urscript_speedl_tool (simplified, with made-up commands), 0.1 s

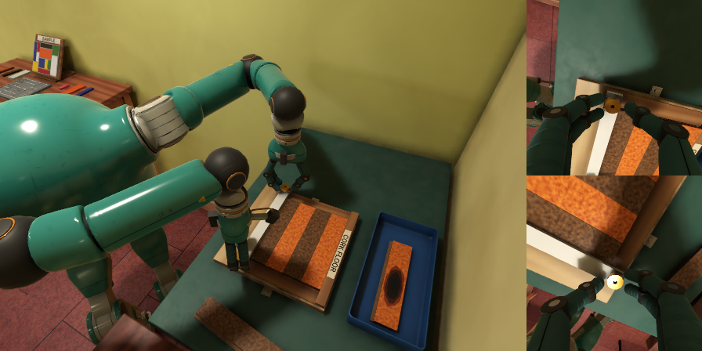R -74 544 352, -1 100 -1, 7 -1 -100, 27, tips 0 -22 146, 12 21 147, -12 21 147. L 36 544 554, -1 100 0, 96 0 -28, 27, tips 0 22 145, 12 -21 146, -12 -21 147. Base. Camera 585, -3 68 74, 100 5 0

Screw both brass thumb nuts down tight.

right: speedl(in_tool([-0.004, 0.004, -0.005, -0.02, 0.01, -2.22]), a=5)
right: rq_move(201)
right: set_thumb([0.000, 0.000, 0.000])
right: set_index([0.000, 0.000, 0.000])
right: set_middle([0.000, 0.000, 0.000])
left: speedl(in_tool([0.004, -0.005, 0.001, 0.00, -0.04, -2.16]), a=5)
left: rq_move(201)
left: set_thumb([0.000, 0.000, 0.000])
left: set_index([0.000, 0.000, 0.000])
left: set_middle([0.000, 0.000, 0.000])
set_base([0.000, 0.000, 0.00])
